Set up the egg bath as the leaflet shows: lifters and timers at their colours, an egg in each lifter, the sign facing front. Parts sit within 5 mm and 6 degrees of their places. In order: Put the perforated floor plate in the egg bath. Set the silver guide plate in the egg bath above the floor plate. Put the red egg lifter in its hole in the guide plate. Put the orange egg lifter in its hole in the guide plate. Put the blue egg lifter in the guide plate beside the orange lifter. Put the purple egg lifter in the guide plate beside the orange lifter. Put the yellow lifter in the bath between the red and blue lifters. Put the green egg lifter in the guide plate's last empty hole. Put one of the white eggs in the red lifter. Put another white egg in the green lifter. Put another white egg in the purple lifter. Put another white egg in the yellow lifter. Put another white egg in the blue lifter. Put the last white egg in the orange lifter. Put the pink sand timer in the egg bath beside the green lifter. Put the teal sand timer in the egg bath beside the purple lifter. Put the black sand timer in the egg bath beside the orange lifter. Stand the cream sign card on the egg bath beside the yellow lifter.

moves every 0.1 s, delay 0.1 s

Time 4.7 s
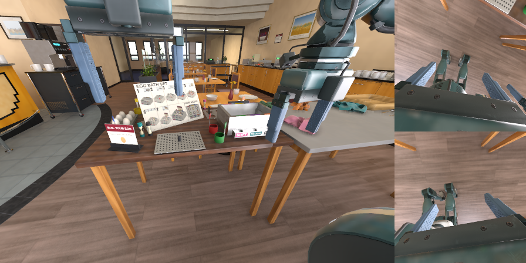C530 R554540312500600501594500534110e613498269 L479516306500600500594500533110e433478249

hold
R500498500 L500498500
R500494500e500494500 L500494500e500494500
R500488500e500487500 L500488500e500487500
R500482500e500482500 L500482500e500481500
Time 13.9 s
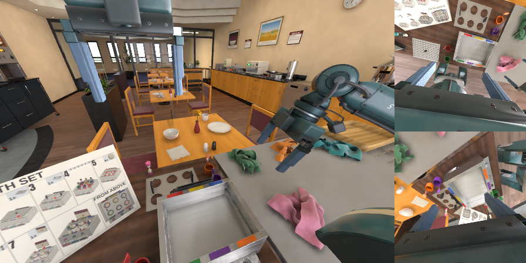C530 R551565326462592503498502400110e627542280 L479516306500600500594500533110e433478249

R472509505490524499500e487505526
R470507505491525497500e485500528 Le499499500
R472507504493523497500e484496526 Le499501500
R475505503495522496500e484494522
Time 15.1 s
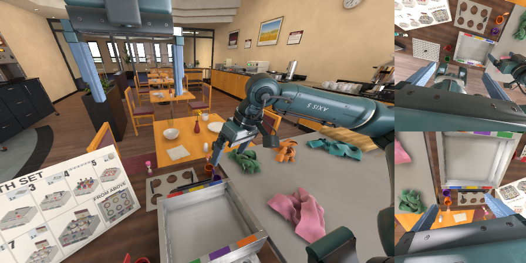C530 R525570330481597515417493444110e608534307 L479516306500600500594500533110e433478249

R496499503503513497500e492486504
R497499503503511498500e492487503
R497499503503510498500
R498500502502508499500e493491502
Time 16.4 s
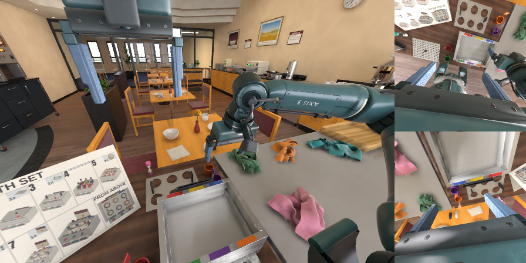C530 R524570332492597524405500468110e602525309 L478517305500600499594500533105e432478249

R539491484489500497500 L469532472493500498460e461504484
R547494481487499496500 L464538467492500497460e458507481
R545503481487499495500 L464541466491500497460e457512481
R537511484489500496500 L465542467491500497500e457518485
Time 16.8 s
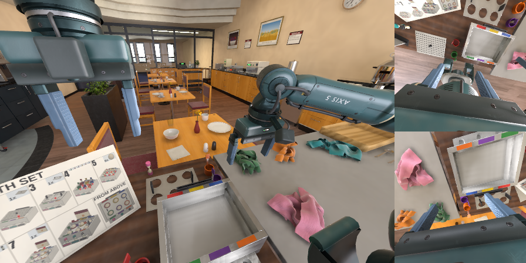C530 R541567325497600508405500467110e612529302 L465532293504599489594500533069e417480242

R522510491493500497500 L465544468492500497500e453526490
L465544469492500498500
L465545469492500498500
L466546470492500498500e467528484
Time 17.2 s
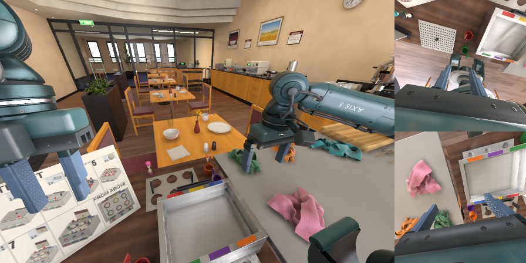C530 R549571322500600500406500467110e617534296 L450551279508597477594500533042e397490237

L468547471493501498500e468532484
L469548472493501498500e466540486
L470550472493500498500e466549487
L471551474493500498500e470554486
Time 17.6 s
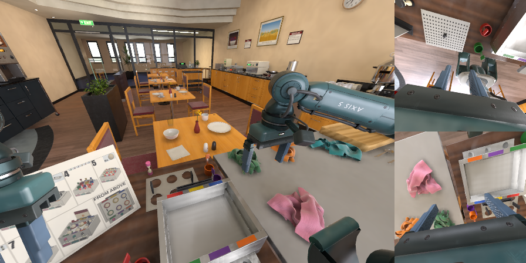C530 R549570322500600500405500467110e617534296 L436572266512594467595500533042e382505230

L473553476494500498500e476551482
L475554477494500499500e482548482
L477555479495500499500e487546482
L479558481496500499500e491543483
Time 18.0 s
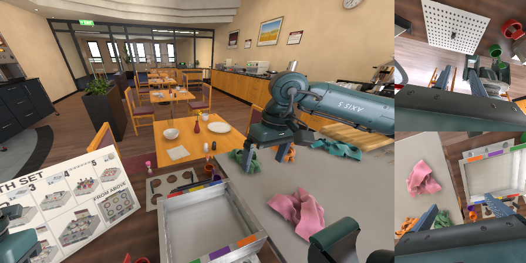C530 R549570322500600500405500467110e617534296 L425595255515589458594500533042e371527223

L482559485496500499500e495533491
L486559488497500500500e498529499
L491556492498500500500
L495547496
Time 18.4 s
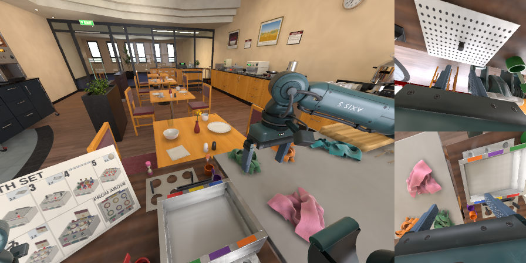C530 R549570322500600500405500467110e617534296 L418621249516587453594500533042e369543218

L498528499
hold
hold
hold
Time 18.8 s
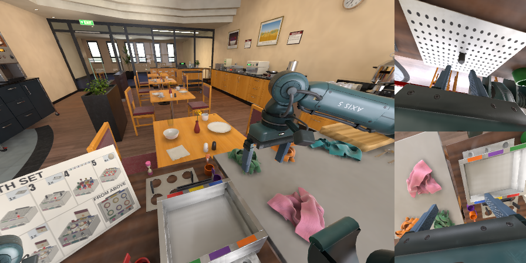C530 R549570322500600500405500467110e617534296 L417631248516586453594500533042e369547221

hold
L500500500
L500504498
L501512496500501500500e500508499
L502519495e501513502
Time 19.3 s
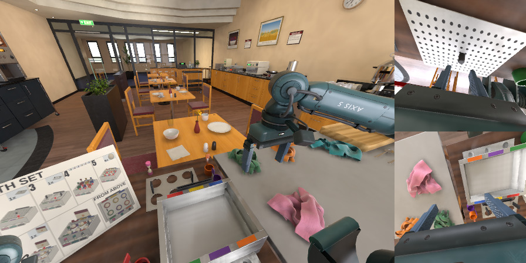C530 R549570322500600500405500467110e617534296 L417631248516587453594500533042e369547221

L501523497
L500521499
L500517500
L500511500500500500467
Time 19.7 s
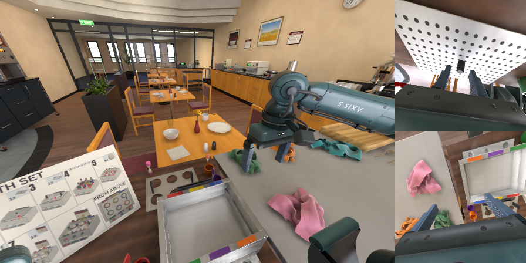C530 R549570322500600500405500467110e617534296 L418640247516587452595500532042e369552223

L500505500
hold
hold
hold
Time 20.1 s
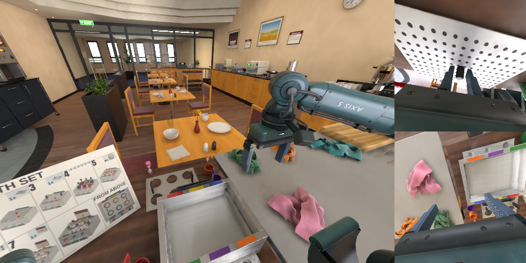C530 R549570322500600500406500467110e617534296 L418643247516586452595500532024e370553225

hold
hold
hold
L500490500
L501474501
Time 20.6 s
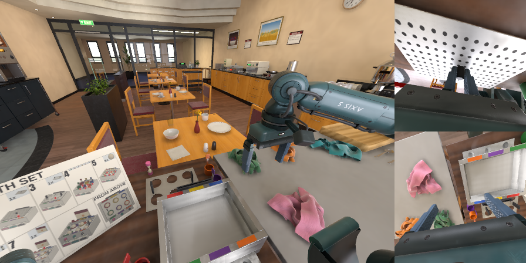C530 R549570322500600500405500467110e617534296 L418643247516587452595500532017e370553225

L505457503
L511443508
Re500500500 L518439514e500481505
L526444520e502481522
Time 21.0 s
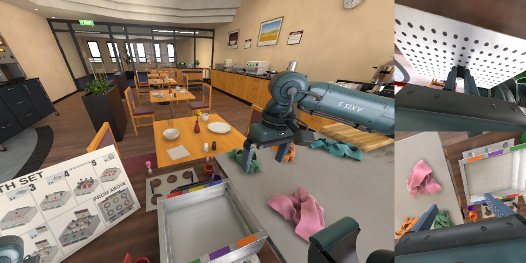C530 R549570322501600500405500467110e617534296 L420626249516587453595500532017e369548220

L534451525e506480538
L541458530e512481551
L545465534e518481556
L548472537e526482559
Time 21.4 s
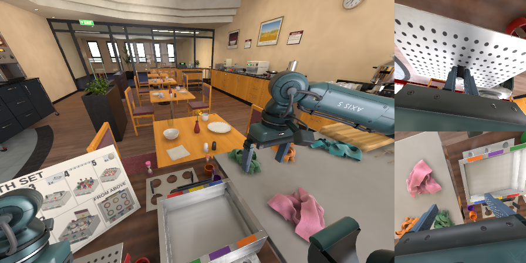C530 R549570322501600500405501467110e617534296 L434605259515587452595501532017e372540235

L551478539501501499500
L552484539
L553489540
L554493541e545496548
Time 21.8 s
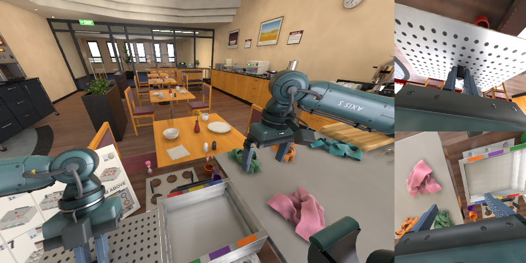C530 R549570322501600500405500467110e617533296 L455594275515587452595501531017e385533260

L553497542e550498544
L553501541e553502539
L553505541e555507534
R500500499 L553508542e559511530
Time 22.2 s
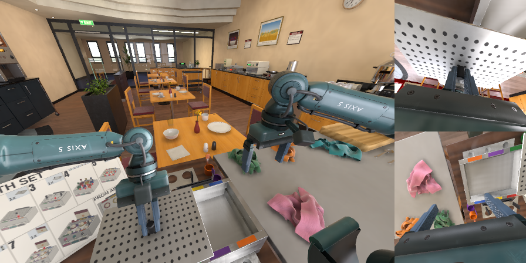C530 R549570322501600500405501467110e617534296 L477593292515587452595501531017e406533279

L552513541e562514525
L551519540
L543526534501500500500
L528531523
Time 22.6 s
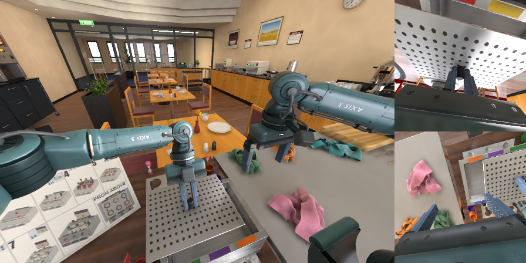C530 R549570322501600500405501467110e617534296 L500598309515587452595501531017e433539290

L514526513
L504513506
L500504503
hold
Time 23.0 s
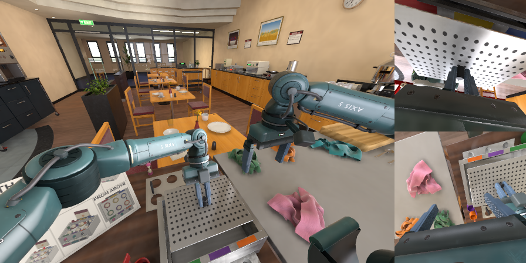C530 R549570322501600500406500467110e617534296 L508608315514587453595501530017e445546292

hold
hold
L501503494
L502507489499500499500
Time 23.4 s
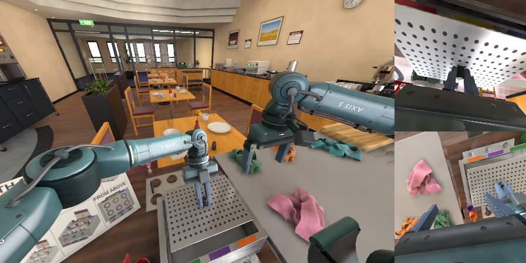C530 R549570322500600500405500467110e617534296 L508608315515587453595501531017e445546292

L502510488
L502511491
L501508495
L500507498
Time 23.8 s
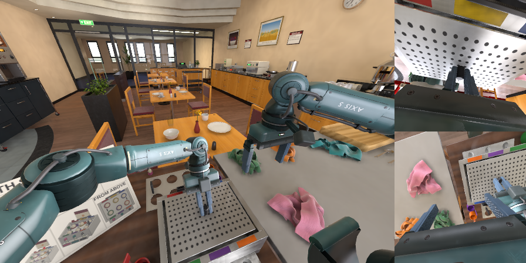C530 R549570322500600500405500467110e617534296 L509613311515587452595500530017e443549292

L500509500
L500513500
L500515500
L500515500
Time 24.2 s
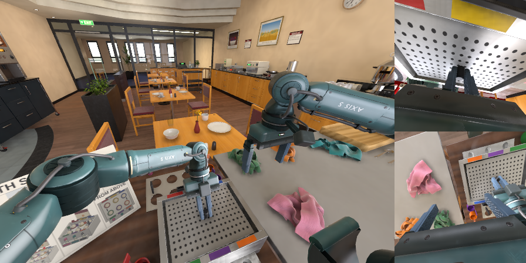C530 R549570322500600500405500467110e617534296 L509618311515587452595500531017e444551292

L500509500
hold
L500499500
hold
hold
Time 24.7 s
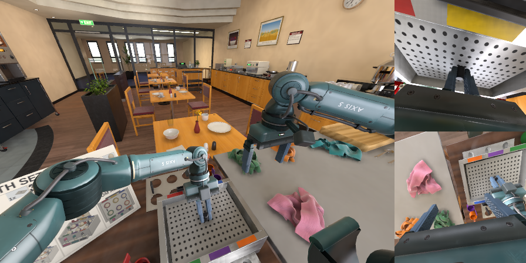C530 R549570322500600500405500467110e617534296 L509621311515587452595500531017e444554291

L500501500
L500502500500500501500
L500503500
L500504501
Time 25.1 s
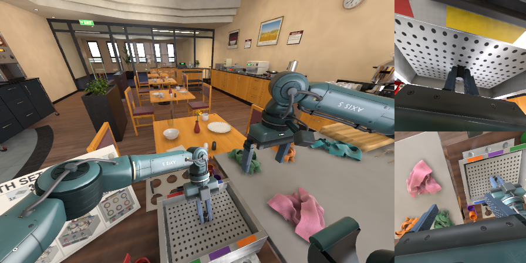C530 R549570322500600500405500467110e617534296 L509622311515587452595501530017e445554291

L500507501
L500508500
L500506499
hold
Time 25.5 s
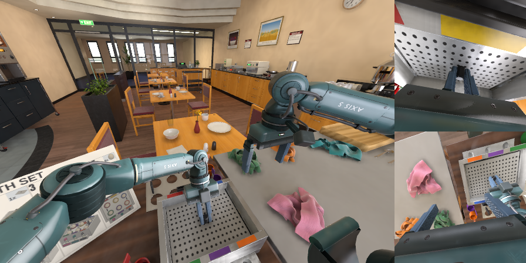C530 R549570322500600500405500467110e617534296 L509625311514587452595501531017e446556291

L500499500
hold
L500500500
L500507500
L500515500
L500513501
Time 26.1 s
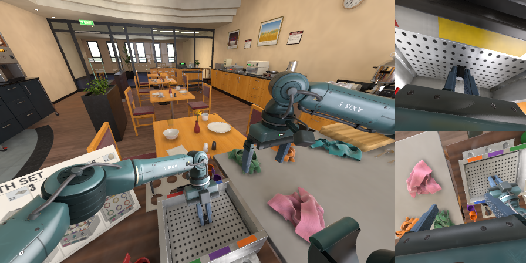C530 R549570322500600500405500467110e617534296 L509627311514587452595501530017e446557291

L500508500
L500504500
L500503500500500500518
hold
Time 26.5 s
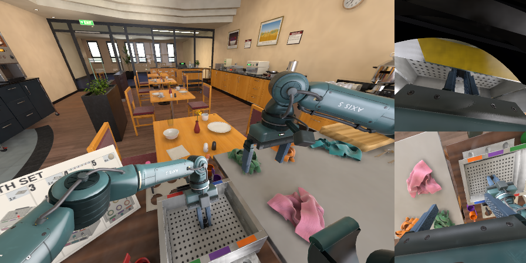C530 R549570322500600500405500467110e617534296 L509632311514587452595501530017e447560290

hold
hold
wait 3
L500499500
L500495500
